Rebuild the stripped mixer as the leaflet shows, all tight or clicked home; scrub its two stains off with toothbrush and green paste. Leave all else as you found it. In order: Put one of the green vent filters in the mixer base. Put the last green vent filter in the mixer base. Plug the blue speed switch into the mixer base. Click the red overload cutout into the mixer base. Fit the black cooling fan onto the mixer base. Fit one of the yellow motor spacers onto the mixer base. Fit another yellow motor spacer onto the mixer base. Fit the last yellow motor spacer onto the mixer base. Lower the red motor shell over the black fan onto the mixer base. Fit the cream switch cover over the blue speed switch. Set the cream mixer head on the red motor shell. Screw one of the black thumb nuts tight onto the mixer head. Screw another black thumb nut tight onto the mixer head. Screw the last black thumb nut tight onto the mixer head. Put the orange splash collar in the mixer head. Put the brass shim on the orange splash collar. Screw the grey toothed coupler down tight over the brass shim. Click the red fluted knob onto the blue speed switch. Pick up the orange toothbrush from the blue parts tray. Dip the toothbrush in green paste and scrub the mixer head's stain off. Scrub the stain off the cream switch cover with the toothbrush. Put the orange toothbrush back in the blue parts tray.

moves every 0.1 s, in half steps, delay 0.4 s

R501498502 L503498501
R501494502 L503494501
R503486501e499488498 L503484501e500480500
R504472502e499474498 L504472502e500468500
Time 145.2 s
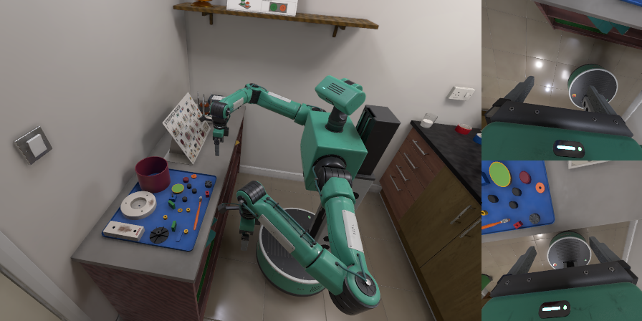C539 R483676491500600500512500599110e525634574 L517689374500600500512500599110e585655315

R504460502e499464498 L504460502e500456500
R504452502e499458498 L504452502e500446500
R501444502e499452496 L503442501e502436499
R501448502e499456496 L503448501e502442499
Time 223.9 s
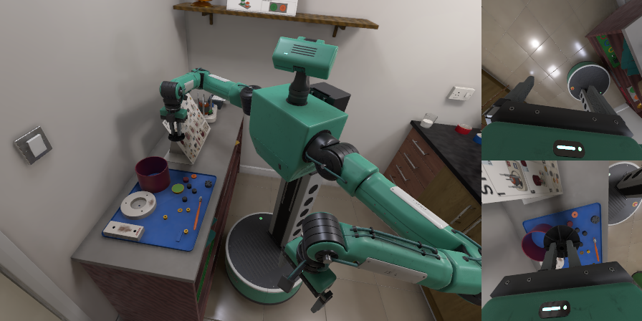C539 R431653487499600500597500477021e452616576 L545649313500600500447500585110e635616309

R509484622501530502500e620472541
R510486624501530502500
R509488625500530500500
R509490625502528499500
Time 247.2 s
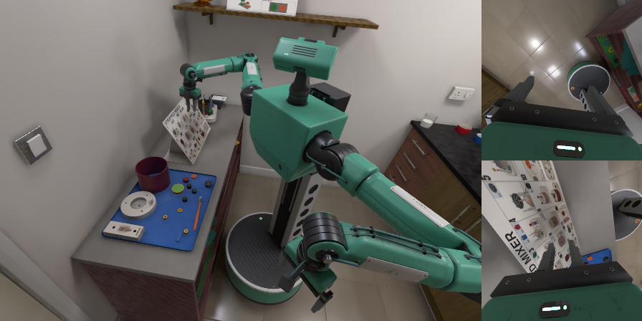C539 R437658551501600500596499472029e517600603 L545649313501600500447500585110e635615309

R506530379497454499500
R508532378497454499500
R509534379498454501500
R509534379498454501500
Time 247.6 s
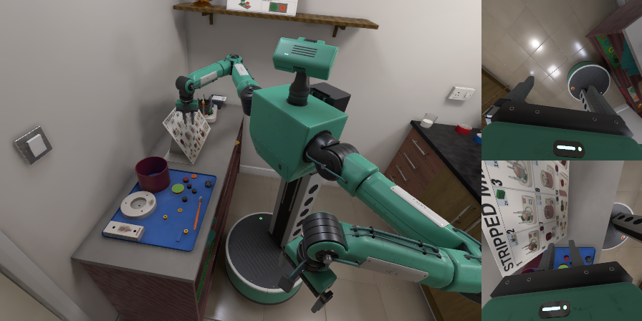C539 R438664524501600500600499508029e495604600 L545649313501600500447500585110e635615309

R512536380497454499500
R512536380497454499500e391550398
R513538382498454501500e400544389
R513538382498454501500
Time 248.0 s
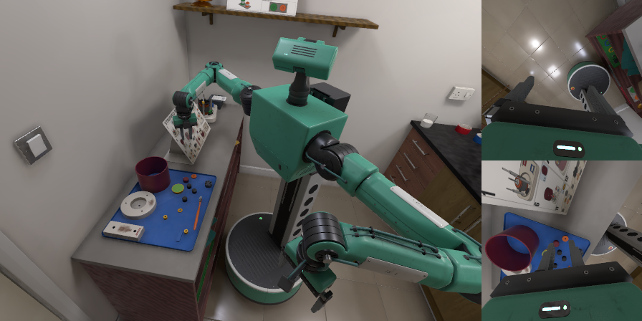C539 R439671500501600500593499538029e468612589 L545649313501600500447500585110e635616309

R516540382500456500500
R516540382498456501500
R516542382497456499500
R517544384497456499500
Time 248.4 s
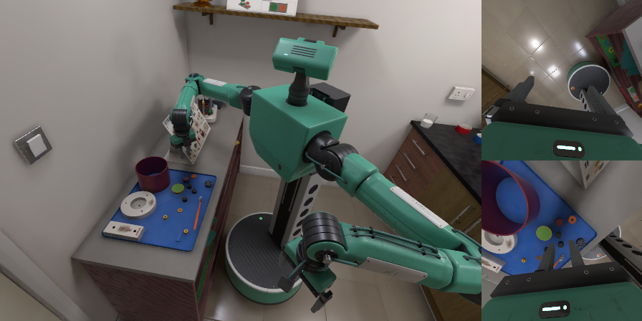C539 R442680470501600500571499571029e444623567 L545649313501600500447500585110e635616309

R518546385498456501500e471534377
R519548387498456501500e481532377
R519550387497456499500e490532380
R521552389497456499500e499530382
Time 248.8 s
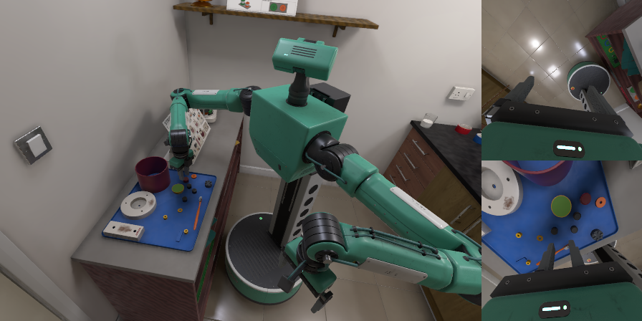C539 R445690444501600500543499590029e430634539 L545649313501600500447500585110e635616309

R520552392498458501500
R519554397498460501500
R515552417497466499500
R509546443497476499500
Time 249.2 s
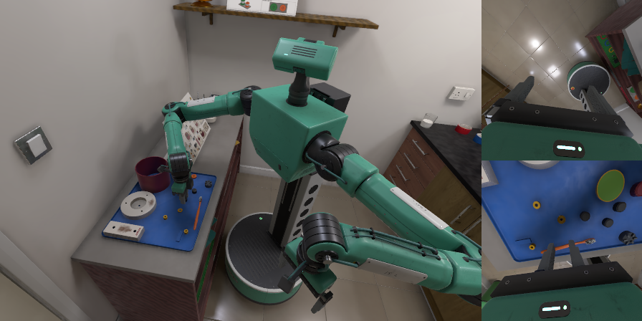C539 R449701419501600500511499599029e425641512 L545650313501600500447500585110e635616309

R504532471498488501500
hold
hold
hold
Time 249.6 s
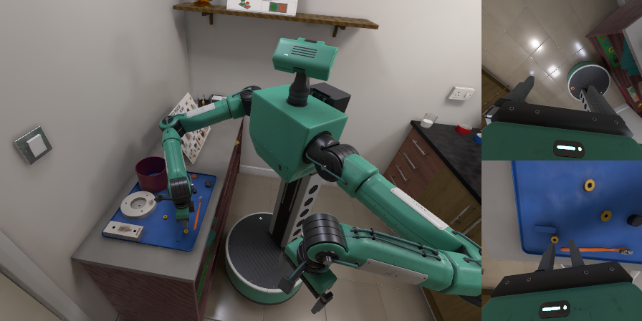C539 R453713398501600500483500598029e428647489 L545650313500600500447500585110e635616309

R501500502
R500516500
R498530501498500501500
R499530503
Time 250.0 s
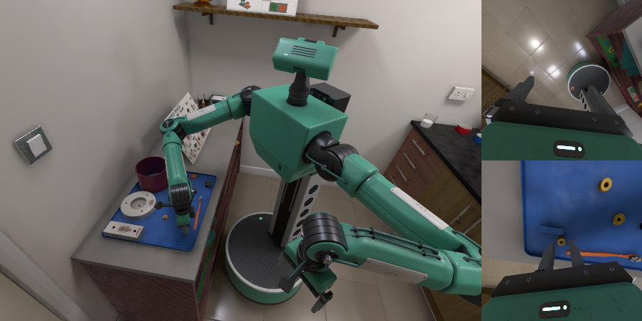C539 R454716395501600500479500598029e429649485 L545649313500600500447500585110e635616309

R499520503
hold
hold
hold
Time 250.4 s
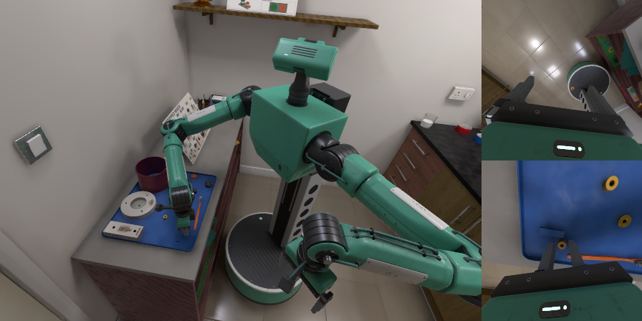C539 R453720395500600500480500598029e430650484 L545649313500600500447500585110e635616309

hold
R501500502500500500471
hold
hold
hold
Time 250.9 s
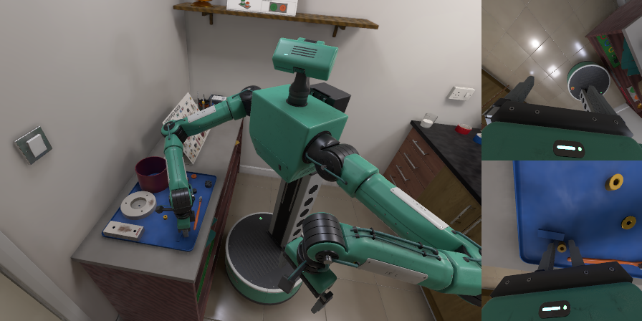C539 R453722395500600500480500598029e430651484 L545649313500600500447500585110e635616309

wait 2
R501494504
R498470508500502500500
R497438514500504500500
R494414533500508500500
R490402556500514500500
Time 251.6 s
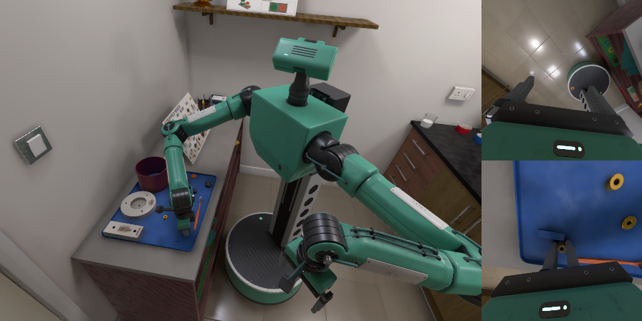C539 R453722395500600500480500598017e430651484 L545649313500600500447500585110e635616309

R487404577500518500500
R486410590500522500500
R485420598502524499500
R484430603502526499500
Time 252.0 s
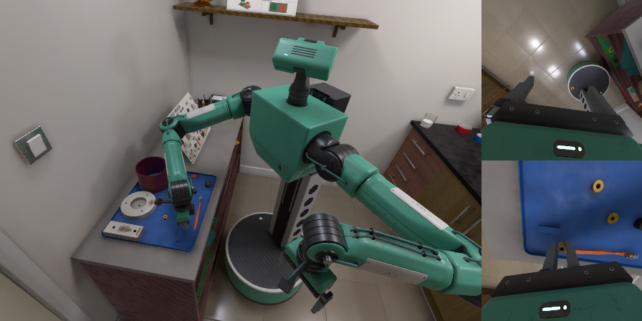C539 R453713397500600500482500598017e428646488 L545649313500600500447500585110e635616309

R483436609502528499500
R483442613502528499500
R483446616500528500500
R482450619501530502500
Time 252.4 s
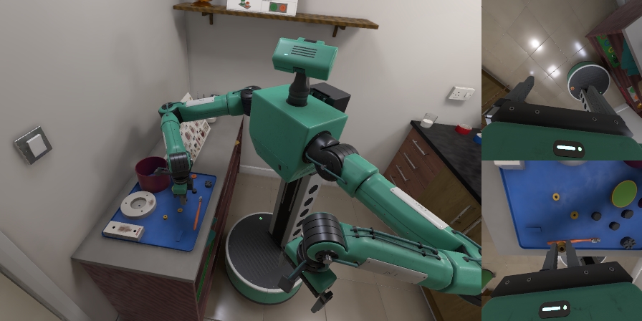C539 R450691416500600499498501600017e424637506 L545649313500600500447500585110e635616309

R482454619502530499500
R485456619502530499500
R485460619502530499500
R486462621502530499500
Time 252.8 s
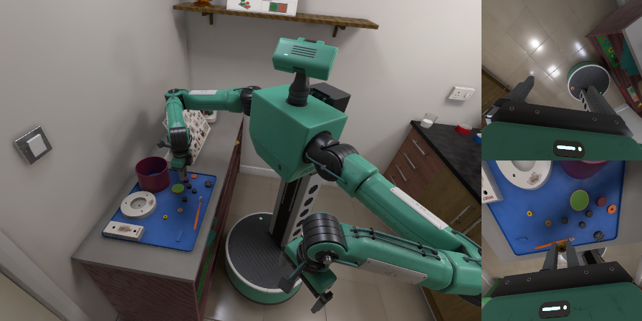C539 R446678440500600499519501598017e426629532 L545649313500600500447500585110e635617309

R485464622500532500500
R485466622501532502500
R488468620503530501500
R488470620502530499500
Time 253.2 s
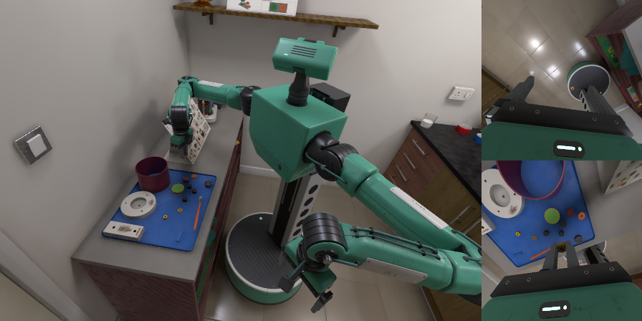C539 R442669465500600499541501591017e438622559 L545649313500600500447500585110e635616309

R488472620500530500500
R489474622500532500500e619476564
R490476623500532500500e618484552
R490478623502530499500e607488538
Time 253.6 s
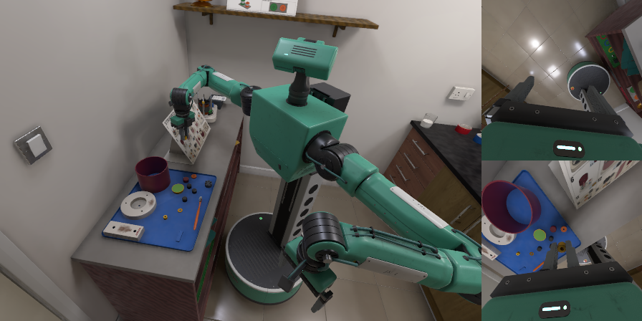C539 R439662492500600499561501579017e460614583 L545649313500600500447500585110e635616309

R490480623503530501500
R489482622501532502500
R490482623500532500500
R491482625502532499500e569494508
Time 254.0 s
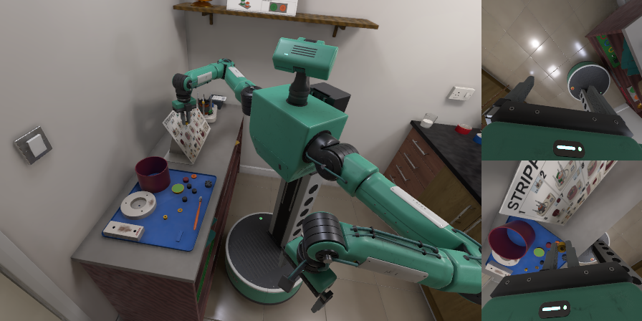C539 R436656518500600499578501563017e487609597 L545649313500600500447500585110e635616309

R491486625503532501500e562496506
R493488624501530502500e556496503
R495490623500530500500e542494500
R494492625502532499500e532494500
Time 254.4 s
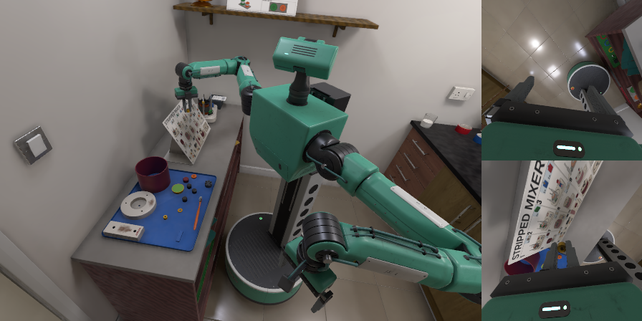C539 R434652545500600499590501543017e508605602 L545649313500600500447500585110e635616309

R494494625503532501500e522500500
R494494625501532502500
R496498624501532502500
R496502624503532501500e497494499
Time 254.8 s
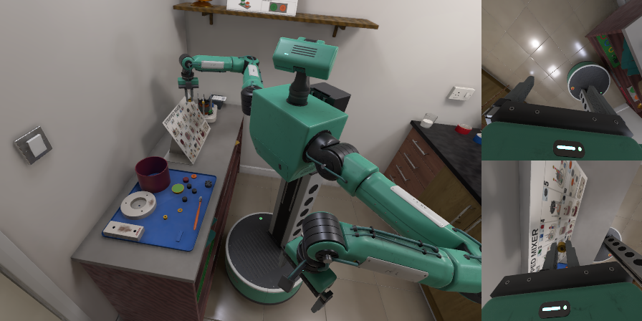C539 R432650573500600499598501520017e520604603 L545649313500600500447500585110e635615309

R496504624502532499500e486500500
R495508623500530500500e478502500
R495514623501530502500e471502500
R495520623503532501500e461506500
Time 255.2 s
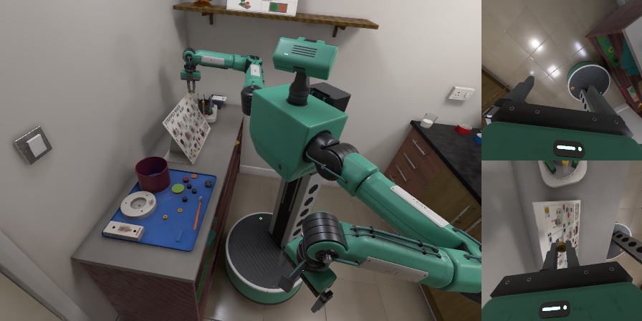C539 R431649600499600499600500496017e524604603 L545649313500600500447500585110e635615309

R496526622503532501500e451510500
R497536616503530501500
R498550606503526501500
R496560590503522501500
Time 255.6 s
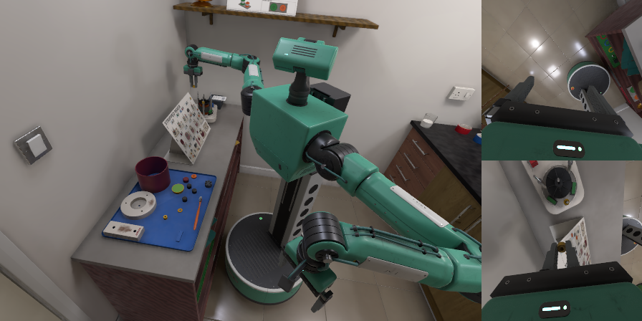C539 R430651627500600498596500472017e520604603 L545649313500600500447500585110e635615309

R496564558503514501500
R498556528502508499500
R498532508
hold
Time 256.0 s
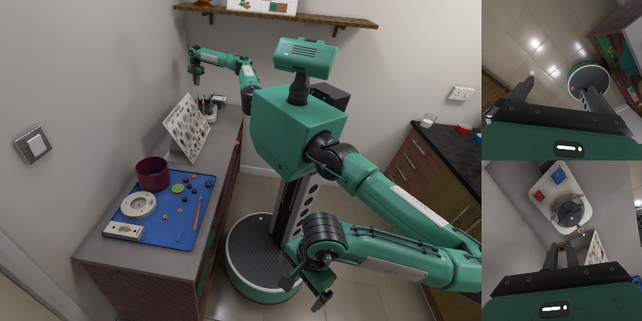C539 R430659653500600499587500451017e509606602 L545649313500600500447500585110e635615309

hold
hold
R500498500
hold
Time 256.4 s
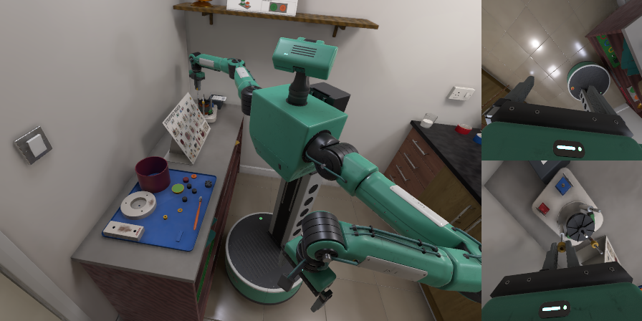C539 R430671662500600500583500445017e501610601 L545649313501600500447500585110e635615309

R502502499
R503506498
R503508498499500503500
R502508499
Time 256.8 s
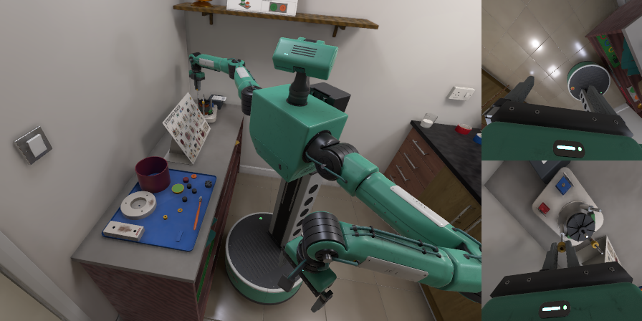C539 R430671662500600500584500445017e501610601 L545649313501600500447500585110e635615309

R502506499
R502508499
R502508499
R501510502
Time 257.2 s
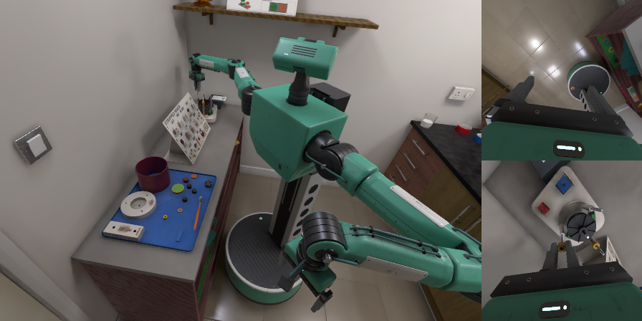C539 R430672661500600500584500445017e501611601 L545649313501600500447500585110e635615309

R503506501
R502502499500500500500
hold
hold
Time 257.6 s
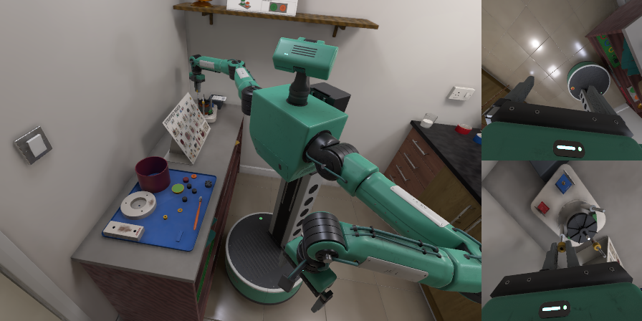C539 R430674661499600500584501445017e501611601 L545649313501600500447500585110e635615309

R501518502e496514501
R500540500e494522499
R500544500e493522497
R500538500
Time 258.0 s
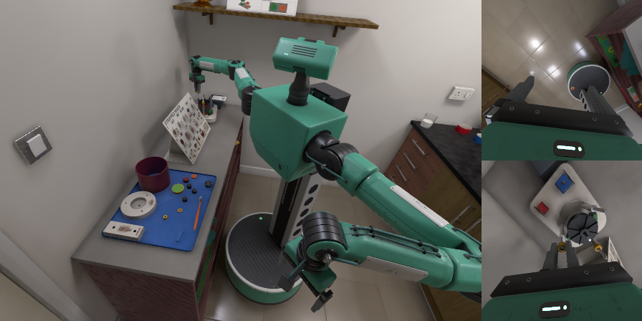C539 R430675661499600500584500445017e501612601 L545649313501600500447500585110e635615309

R500528500
R500516500
R500506500
hold
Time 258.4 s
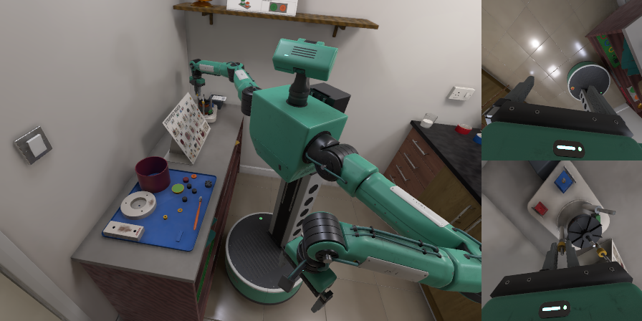C539 R430682661500600499584500445017e500615601 L545649313501600500447500585110e635615309

hold
R501500502
hold
hold
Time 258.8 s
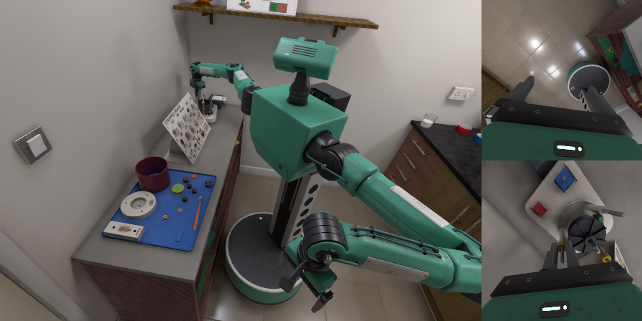C539 R430686661499600500584501445017e499617601 L545649313500600500447500585110e635615309

hold
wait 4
R501500502500500500512
hold
R502498499
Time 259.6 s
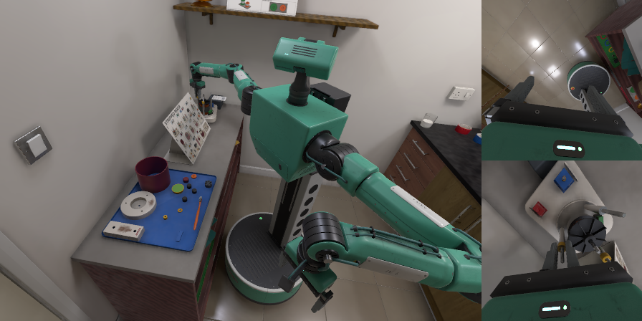C539 R430686661499600500584500445017e499616601 L545649313500600500447500585110e635615309

R503478498
R504450499
R503422491500498500500
R502404474500494500500
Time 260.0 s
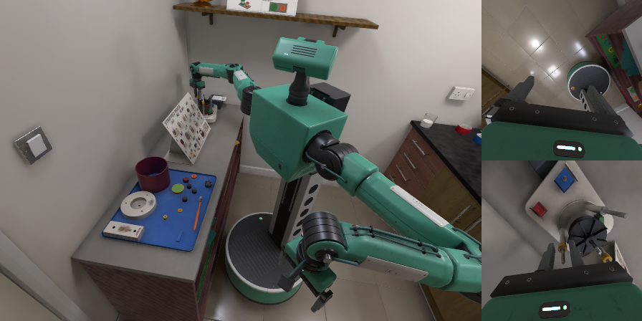C539 R429686662500600500584500445029e499617601 L545649313501600500447500585110e635615309

R503402447500486500500e551470506
R502410418500478500500
R502426397500472500500
R502440382500468500500
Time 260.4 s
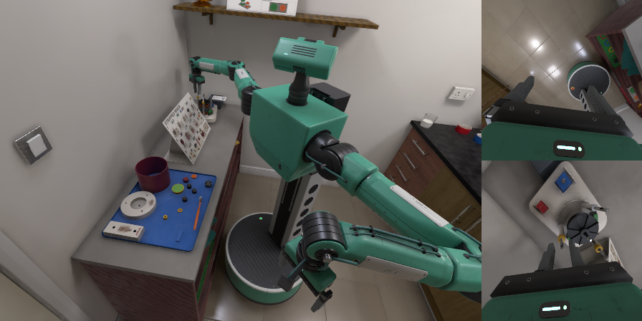C539 R429677661500600499584500446029e501613601 L545649313501600500447500585110e635615309

R501454375498466501500e547490502
R502464372498466501500e534494501
R501472371499464498500e526496499
R501478371499464498500e514498500
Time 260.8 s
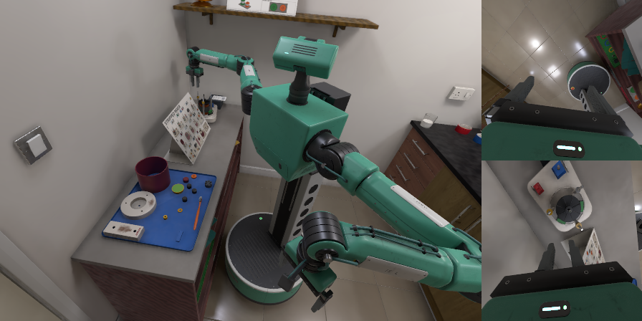C539 R429658645500600500591500459029e513606603 L545649313501600500447500585110e635615309

R501484368497464499500e503502501
R501488368497464499500e496504501
R501492368497464499500e486504500
R501494368497464499500e476504500
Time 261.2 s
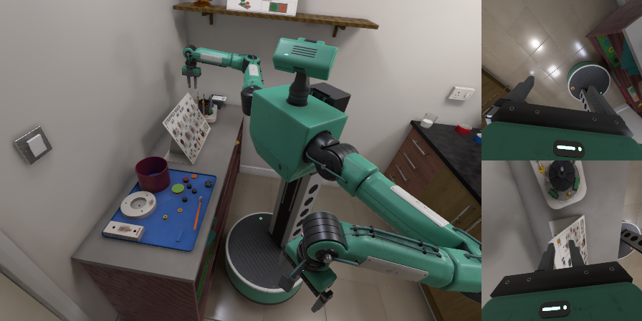C539 R429649614500600501599501487029e521603603 L545649313501600500447500585110e635615309

R501498368497464499500e466506499
R500502366498464501500e458508500
R501504368500466500500e444510497
R501506368499464498500e433512495
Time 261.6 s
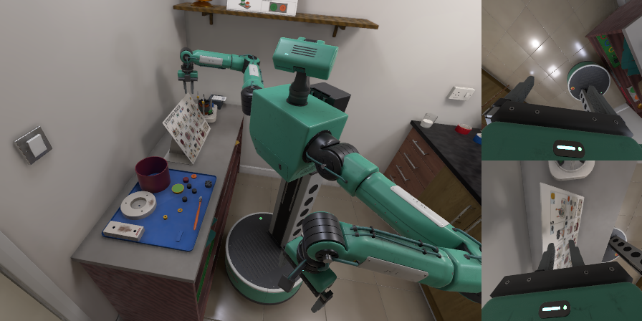C539 R429647586499600500599501513029e520604603 L545649313501600500447500585110e635615309

R501510371497464499500
R499510372497464499500
R501514371500464500500
R502516372500466500500
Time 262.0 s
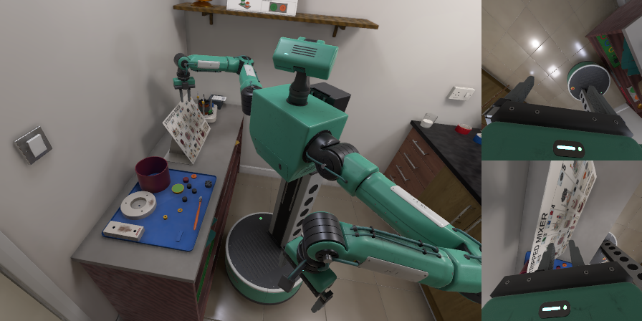C539 R428647557499600500592500539029e511605603 L545649313501600500447500585110e635615309

R500518374497466499500
R500520374497466499500
R500522374498464501500
R501526375500464500500
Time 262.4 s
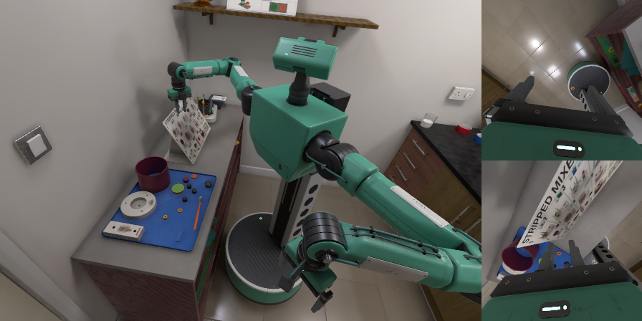C539 R428650529500600500578500562029e492607599 L545649313501600500447500585110e635615309

R501528375500466500500
R500530376498468501500e397526411
R499534379498466501500e408528405
R499536379498466501500e415532398
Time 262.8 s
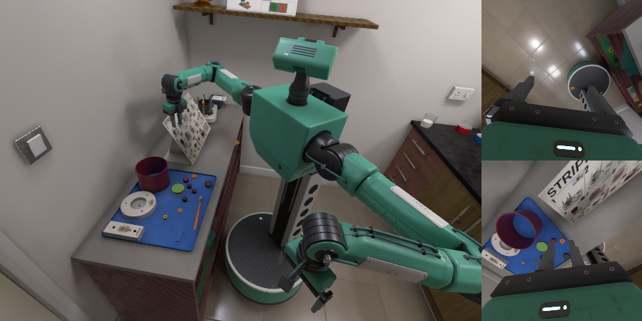C539 R428655501500600500559500581029e468612588 L545649313501600500447500585110e635616309

R502542380499468498500e424536390
R500546381499468498500e435534387
R499552386498468501500
R499556389498468501500
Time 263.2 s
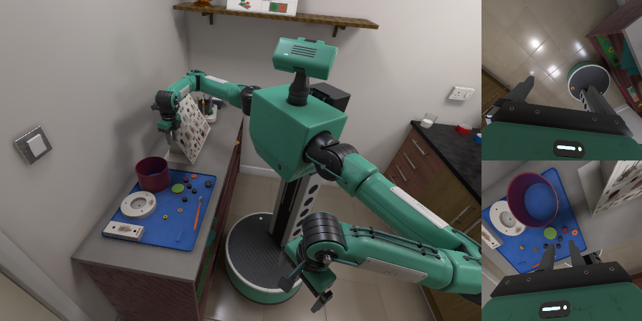C539 R427661477499600500540500592029e445618568 L545649313501600500447500585110e635616309

R500562391498470501500
R500570393498470501500
R499578403498472501500
R498588412498476501500
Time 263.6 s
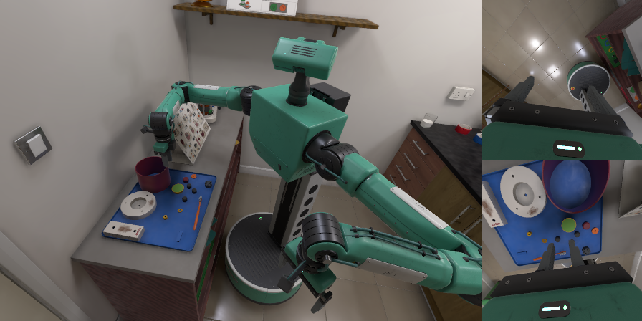C539 R427673448500600500513500599029e430626544 L545649313501600500447500585110e635616309

R498598426498480501500
R499604442498484501500
R499598464498488501500
R497582485
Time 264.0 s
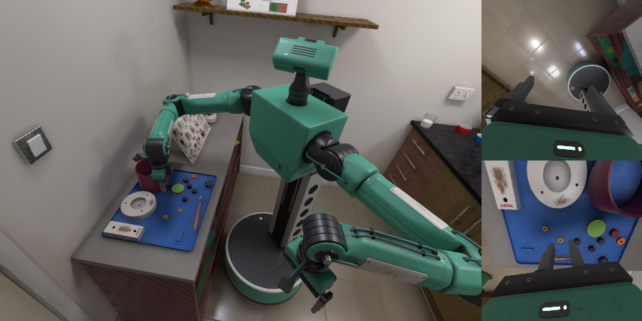C539 R427689424500600500491500600029e425635521 L545649313501600500447500585110e635617309

R496554498
R498522501
R499502503500500500500
hold
